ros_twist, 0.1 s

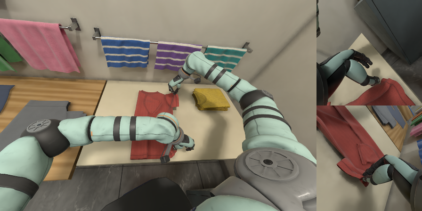R 538 -357 834, -8 -22 -97, 34 91 -24, 0, tips 12 33 105, 18 41 105, 3 39 105. L 255 -233 807, -1 -2 -100, 36 93 -2, 37, tips 13 -14 105, 18 -64 105, 4 -64 105. Base. Head -26 39. Camera 193 -40 1265, 53 -34 -78, -42 -90 10

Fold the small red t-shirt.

right_twist: {linear: {x: -0.028, y: -0.073, z: -0.070}, angular: {x: 0.23, y: -0.07, z: 0.01}}
right_gripper: {position: 0.000}
right_thumb: {thumb_x: 0.000, thumb_y: 0.000, thumb_z: 0.000}
right_index: {index_x: 0.000, index_y: 0.000, index_z: 0.000}
right_middle: {middle_x: 0.000, middle_y: 0.000, middle_z: 0.000}
left_twist: {linear: {x: -0.006, y: -0.014, z: 0.001}, angular: {x: 0.05, y: -0.01, z: 0.00}}
left_gripper: {position: 0.037}
left_thumb: {thumb_x: 0.000, thumb_y: 0.000, thumb_z: 0.000}
left_index: {index_x: 0.000, index_y: 0.000, index_z: 0.000}
left_middle: {middle_x: 0.000, middle_y: 0.000, middle_z: 0.000}
cmd_vel: {linear: {x: 0.000, y: 0.000}, angular: {z: 0.00}}
head: {pan: 0.00, tilt: 0.00}
